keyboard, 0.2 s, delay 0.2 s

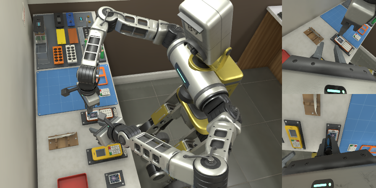R -110 899 608, -1 100 0, -55 0 84, 16. L -65 867 500, -58 64 50, 66 0 76, 34. Base. Camera 1006, 10 78 61, 99 -12 0

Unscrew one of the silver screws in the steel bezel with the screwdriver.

R> r4 e5 x15
